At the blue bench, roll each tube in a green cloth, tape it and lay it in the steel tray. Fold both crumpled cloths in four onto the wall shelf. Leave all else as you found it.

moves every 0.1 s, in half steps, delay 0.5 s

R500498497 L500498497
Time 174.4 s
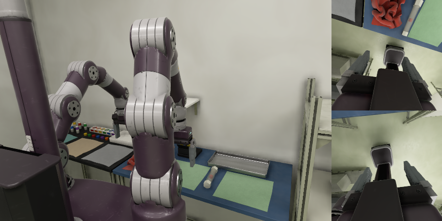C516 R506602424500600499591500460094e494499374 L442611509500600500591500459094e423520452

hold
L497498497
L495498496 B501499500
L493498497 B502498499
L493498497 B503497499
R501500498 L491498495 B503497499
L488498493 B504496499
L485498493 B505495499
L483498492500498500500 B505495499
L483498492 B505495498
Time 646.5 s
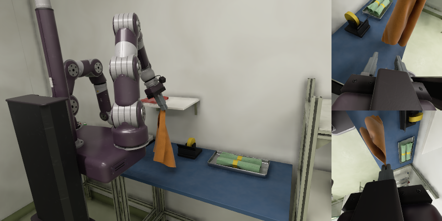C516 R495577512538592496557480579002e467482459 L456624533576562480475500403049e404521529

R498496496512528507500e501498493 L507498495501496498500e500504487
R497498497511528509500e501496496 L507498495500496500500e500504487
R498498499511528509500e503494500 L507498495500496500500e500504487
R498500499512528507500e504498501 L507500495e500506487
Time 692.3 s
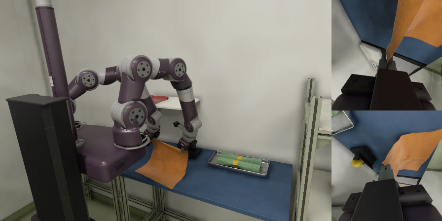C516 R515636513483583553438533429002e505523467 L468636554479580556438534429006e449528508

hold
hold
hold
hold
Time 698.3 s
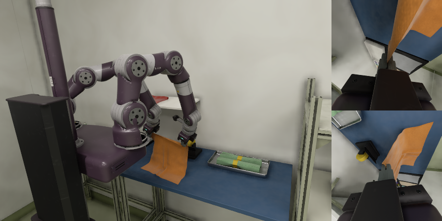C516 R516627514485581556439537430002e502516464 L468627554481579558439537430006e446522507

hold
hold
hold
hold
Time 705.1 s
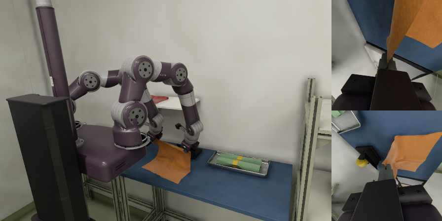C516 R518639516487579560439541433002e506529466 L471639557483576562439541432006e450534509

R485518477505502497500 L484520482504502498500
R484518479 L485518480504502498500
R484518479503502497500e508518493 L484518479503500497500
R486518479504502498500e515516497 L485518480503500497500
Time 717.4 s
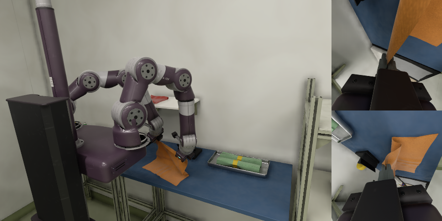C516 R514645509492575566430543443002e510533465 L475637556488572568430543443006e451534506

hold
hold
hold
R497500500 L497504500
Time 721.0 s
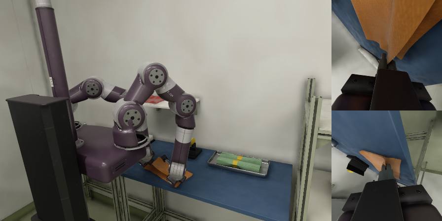C516 R502663493496568573433553448002e512555453 L461663541493565576434553447006e454557494

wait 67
R498496499501500498510 L497496497500500500510
R497494497501500498522 L497494497500500500518
R494492495 L495492496
R489490494e505494497 L491490492
R484492487 L484492487
R478496482 L481494482
R474498479 L476496478
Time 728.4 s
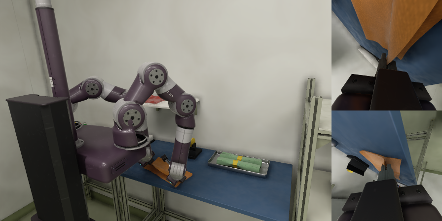C516 R502662493497568574433553448023e512554453 L461663540492565575434553447024e454557494

R473496476500500500503 L473496476
R475496477 L475496480
R481496485498498499503 L478496485498500499506
R491494492488492493500 L483494492490498497500
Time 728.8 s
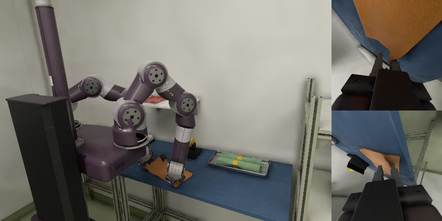C516 R500661491497568574433553448024e513554451 L459661538492565575434553447024e454555492

R498490496479486488504 L488492498478496495504
R506484499474484484500 L492486504472496493500
R512478502470482483504 L495480503471496492504
R517472504470480483500 L495474503469496493500
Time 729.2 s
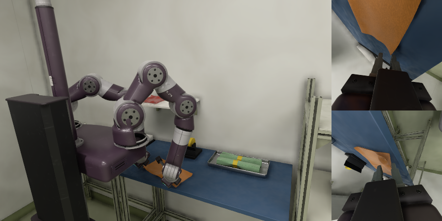C516 R495661486497567574433554448030e512554447 L455661534493565575434553448024e453554489

R523468506473482483500 L498468506469496493500
R523472506477486487500 L499472507475496493500
R518478507483490492500 L499478507484496495500
R509488505491494495500 L499488504491498498500
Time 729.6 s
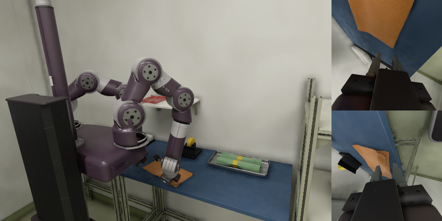C516 R496658486496578562444550434038e508543455 L453658533494576564437547438038e450543496

R502494501497498497503 L499494502497500500503
Re520502513
R498498499e523502513 L498498499500500500500e498500499
hold
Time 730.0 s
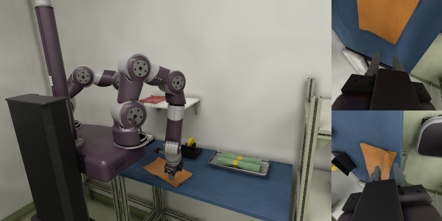C516 R500653486499588547457542420038e503533460 L453653534497587549441538429038e445534503

hold
hold
hold
R500490503498492499500 L496490499498496499500
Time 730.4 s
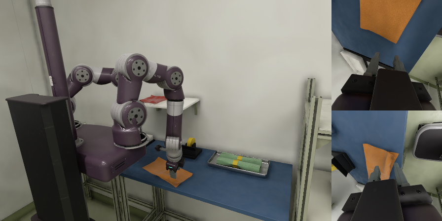C516 R502652487500590544460540417041e502530462 L453652535497589546441535427041e444532505

R507482508498484499503 L496482499496492499503
R510472513497474497500 L498472499493488499500
R512466514495466496500 L498466499490486500500
R513462516497464495500 L497464497488484498500
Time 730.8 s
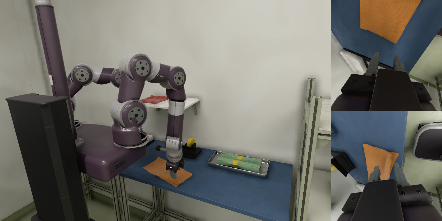C516 R502652487499590544460540417041e504530463 L453652535497589545441535427041e444532505

R513462516495464496504 L497464497488482498504
R512464514495462496500 L497466497490482500500
R512468514495462496500 L497468497490484500500
R510470513495464496500 L497470497490484500500
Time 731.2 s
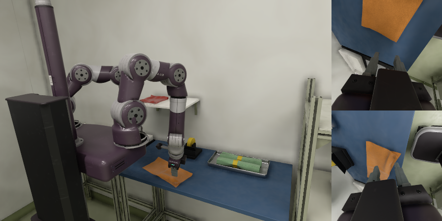C516 R503649489496591542470539413044e505527464 L453649535495590543446533423044e443528505

R508472512494464495503 L497472497490484500503
R507472511497462495500 L497472497491484498500
R507472511499462494500 L498474499493484497500
R507474511501464493500 L498474499494486498500
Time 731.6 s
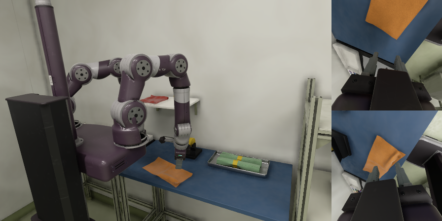C516 R507641492488592537496537407048e507518466 L453641535491593534456527414048e442519508

R510474510501464493500 L500474497494486498500
R508474509499464494500 L501474498494486498500
R508474509498464493503 L501476498495486496503
R507476511499464492500 L501476498495486496500
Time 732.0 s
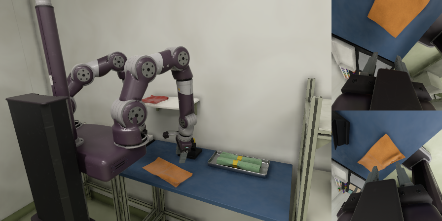C516 R510634495481594529527533410051e509511470 L453634534489596526468521408051e440512510

R505478509501464493500 L500478497493486497500
R505480507501464493500 L498480496493486497500
R505482507501464493500 L501482496495486496500
R505484507499462494500 L503484497495486496500
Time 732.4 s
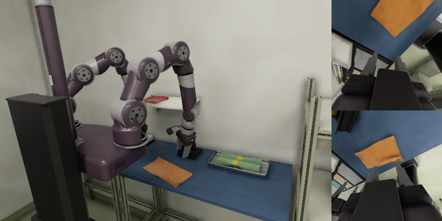C516 R512629497479595524549532419051e509507471 L454629534488597521477518404051e439508511

R503486505498462493500 L501486496494488498500
R503488505499464492500 L500490497494488498500
R503490505499466492503 L500492497495486496503
R502492504500464490500 L500494497497486495500
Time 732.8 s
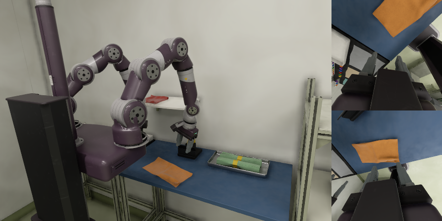C516 R514625499479596519571528435054e508504472 L454625534489598516488514402054e436504511

R500494503500464490500 L498494496497488495500
R500494503500464490500 L498494496497490495500
R501494506500464490500 L499494494497488495500
R501494506499464489500 L499494494497488495500
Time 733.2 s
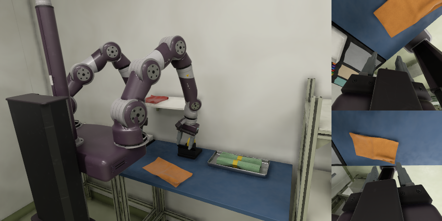C516 R516622500479597512587524457054e506503474 L455622533489599511498511401054e434502511

R499494504498466490500 L499494494497488495500
R498494506499466492500 L498496493495488496500
R499494504500464490503 L498496493495488496503
R497496503499464489500 L498496493498488496500
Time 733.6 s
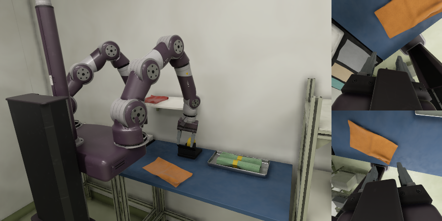C516 R517621502484598507597517486057e503502475 L456621532493599507508508401057e432501512

R495496503499464489500 L498496493498488496500
R496496505500464490500 L498496493497490495500
R496496505500466490500 L498496493497490495500
R496498502499472492500 L497498495498490496500
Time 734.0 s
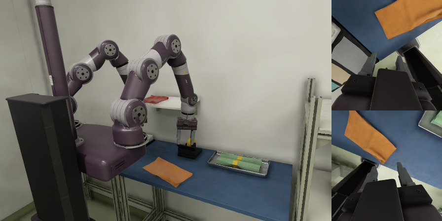C516 R517620503489599503599510512057e501501477 L456620531495600504518504402057e431500512

R494498501499480494500 L497498495497492497500
R496498499500490497500
R498498499
L498500499
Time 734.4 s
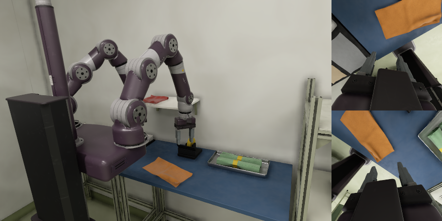C516 R517620504496600501594504535060e498500478 L456620530498600502525502403060e430499512

hold
hold
hold
R497502497e502504501 L498502499e498504499
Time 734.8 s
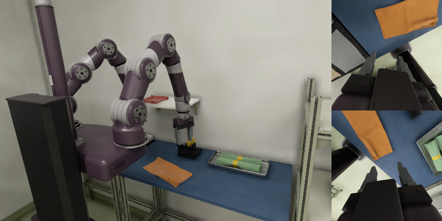C516 R516619505500600500587500549060e497500479 L456619529500600500531500405060e430499513

R498512499e502514501 L498512499e498514499
R498524499e502526501 L498524499e500526500
R497538500e503536505 L496538499e505536504
R497538500e505538507 L496540499e505538504
R498532499e503534503 L498534499e503534503
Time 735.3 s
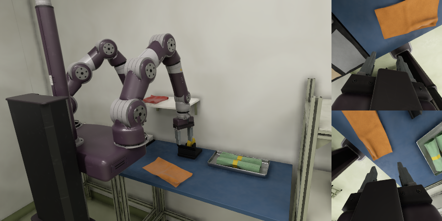C516 R516619505500600500587500549060e497500479 L456620529500600500530500405060e430499513

R498526499e500530500 L498526499e500528500
R498526499e500530500 L497526497e500528500
R497526497e500530500 L498526499e500528500
R498526499e500530500 L498526499e500530500
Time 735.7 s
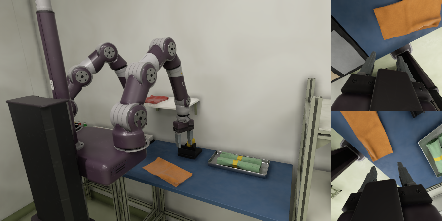C516 R516625504500600500587500549060e497505479 L456625529500600500530500405060e430504513

R498528499e502532501 L498528499e500530500
R498528499e502530501 L498528499e500530500
R497526500e500530500 L498528499e500530500
R497528500e500530500 L497528500e500530500
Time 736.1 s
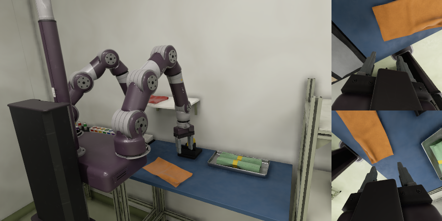C516 R516632505500600500587500549060e497512480 L456632529500600500530500405060e430511513

R498528499e500532500 L497528500e500530500
R498528499e500530500 L498528499e500530500
R498528499e502530501 L498530499e500530500
R498528499e502530501 L498528499e500530500
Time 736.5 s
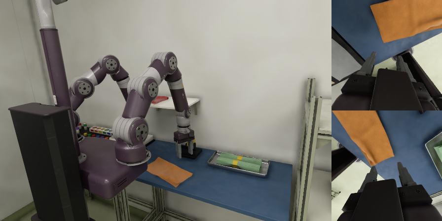C516 R517639505500600500587500549060e497519479 L456639529500600500530500405060e430519513

R497528497e500530500 L498528499e500530500
R497526497e498530499 L498526499e500528500
R498518499e497524495 L498518499e495522496
Re497514495 Le494512495
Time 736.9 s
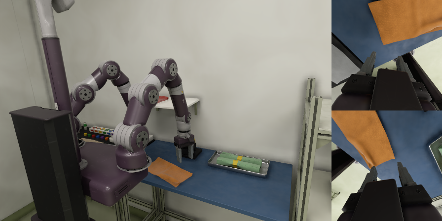C516 R516645505500600500587500549060e497524479 L456645529500600500530500405060e430524513

hold
hold
hold
L497500500
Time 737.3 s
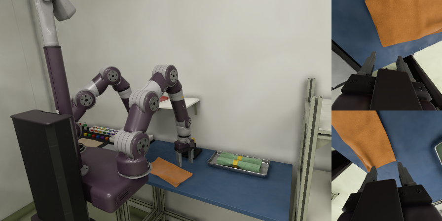C516 R516652504500600500587500549060e497532479 L456651529500600500530500405060e430531513

R497500500500496500500 L498500499500498500500
R496500505500490500500 L499500494500496500500
R497500510500480500500 L502502491501492498500
R498500519500470500500 L506502487501486498500
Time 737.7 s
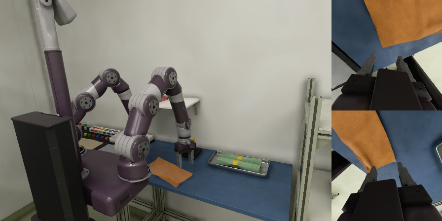C516 R517652504500600500587500549060e497532478 L456652529500600500530500405060e429532512

R495500522500464500500 L510504485500484500500
R495502522500462500500 L511504483500484500500
R495502522501462498500 L511504483500484500500
R494502521501462498500 L513504484500484500500
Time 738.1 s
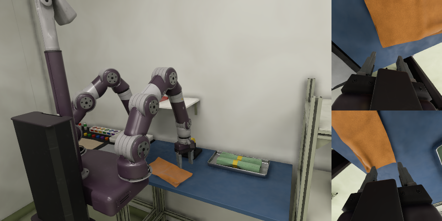C516 R516652505500600500585500552060e497533479 L456652529500600500532500405060e430532512

R491502521500462500500 L513506484500484500500
R489504520500462500500 L515506484500482500500
R489504520501462498500 L518504484498484499500
R488504518500462500500 L518504484500486497500
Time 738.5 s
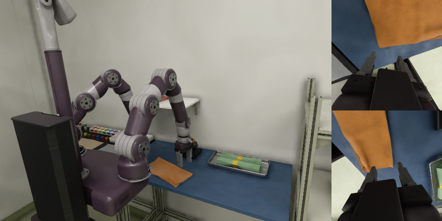C516 R516653510500600499567501574060e496534482 L458653526500600500544500410060e432533510

R488504518500462500500 L518506484501488498500
R485506519502462501500 L521506484500490500500
R484506520502462501500 L522506482500492500500
R482508519501462498500 L523506480500492500500
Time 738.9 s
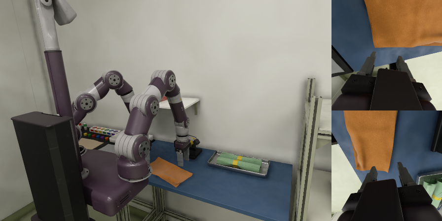C516 R515654514500600499547501588060e495536484 L461654523499600501553501415060e434534509

R482508519501462498500 L525508482498490499500
R482506516500462500500 L524508483498490499500
R482506516500462500500 L521506484500492500500
R480508515500462500500 L521506484501492498500
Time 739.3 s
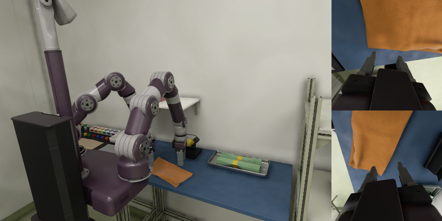C516 R512655518500600499519501598060e494538487 L466656520500600501561501421060e437536506

R482508513500462500500 L520506485500494497500
R483506512503462500500 L518506487498496499500
R483506512503462500500 L517506488500496500500
R481508511500462500500 L517506488
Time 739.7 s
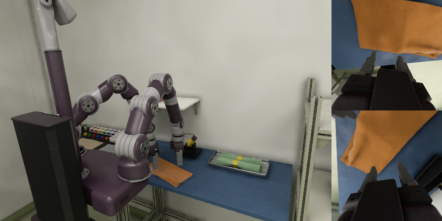C516 R509657522500600499491501600060e492540490 L472658516499600500566500425060e440539504

R481508511500462500500 L516506490500496500500
R482508509500462500500 L513506490
R485506509500466500500 L513506490500498497500
R488504506500474500500 L509506492501498498500
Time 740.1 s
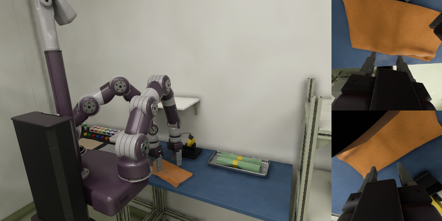C516 R505659526500600500463500593060e490542492 L476659513500600500570500428060e443541502

R490502502500482500500 L507502495500498500500
R494500501
R497500500
hold
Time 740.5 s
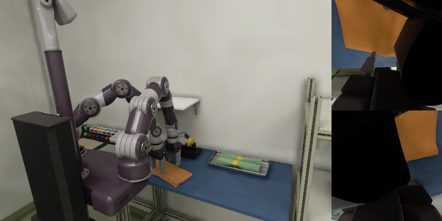C516 R502661528500600500438500578060e488544494 L480661511499600500572501430060e446543501

hold
R498504499 L497506500
R498512499 L497512500
R499514502 L497516500
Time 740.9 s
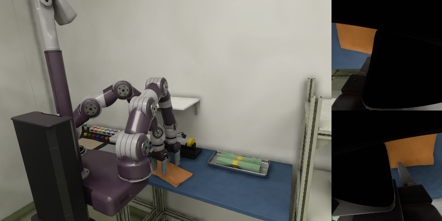C516 R500662529500600499427500569060e487545495 L482662510499600500573501431060e447545500

R499514502 L499516502
R498514499 L497514503
R498514499 L496512502501502498500
L497508500
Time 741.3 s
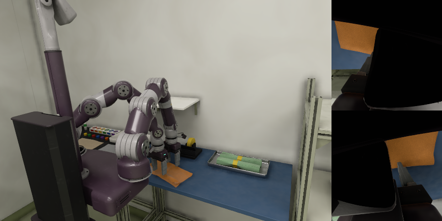C516 R500663529500600499428500569060e487546496 L482663510499600500573501431060e447546500

hold
hold
hold
hold
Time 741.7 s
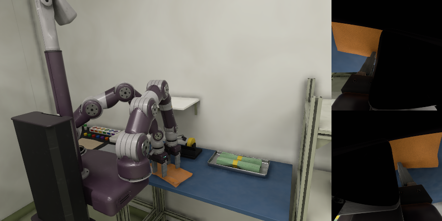C516 R500666529500600499428500569060e488548497 L482666511500600500572500431060e448548501

R498500499
R498504499 L498502499
R498506499 L498506499
R497506500 L498506499
R497504500 L497506500
R500506500
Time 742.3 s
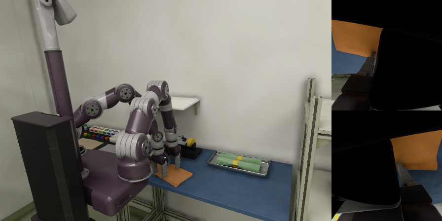C516 R500667529500600499428500569060e488548498 L481667511500600501572500431060e449549501

R500506500
hold
hold
hold
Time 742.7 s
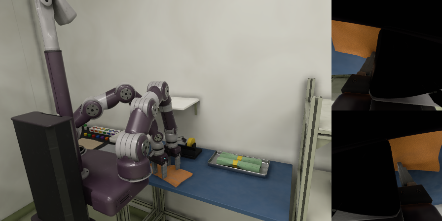C516 R500668529500600499428500569060e488549498 L482668510500600501572500430060e449549501

hold
hold
R498506499501500498492
R498504499
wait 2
R498506499500500500493 L498504499500500500490
L498504499500500500490
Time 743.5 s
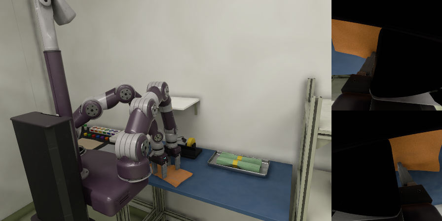C516 R500668529500600499428500569060e488550498 L482668511500600501572500431060e449549501

L496504499500500500490
R500504500 L496506499
R498504499500500500493
hold
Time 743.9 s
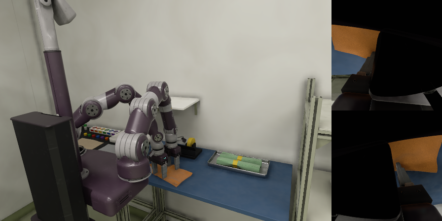C516 R500668529500600500428500569045e488550498 L482668510500600500572500430052e449549501

R500506497
L497504500
R498504499500500500494 L497504500500500503493
hold
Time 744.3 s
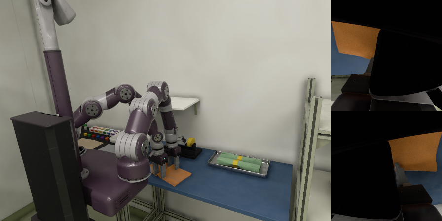C516 R500668530500600500428500569038e488550498 L482668510501600500572500430042e449549501

L497506497500500500500
R498506499
R498506499500500500493 L496506499500500500493
hold
R500504497
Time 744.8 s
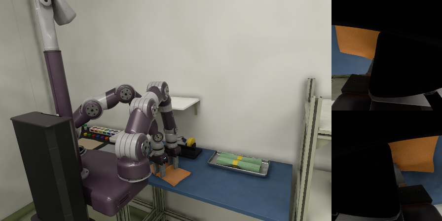C516 R500668529500600500428500569033e488550498 L482668511500600500572500430035e449549501

L496504499
hold
hold
R498504499500500500494 L496506499500498500494
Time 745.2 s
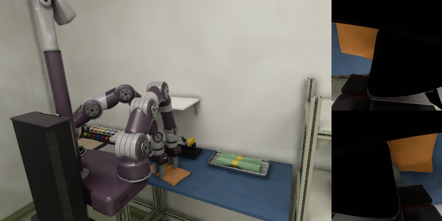C516 R500668530500600500428500569026e488550498 L482668511500600500572500430029e449549501

hold
L496504499
hold
R498506499500500500495 L496506499500500503493
hold
R500504497 L496504499
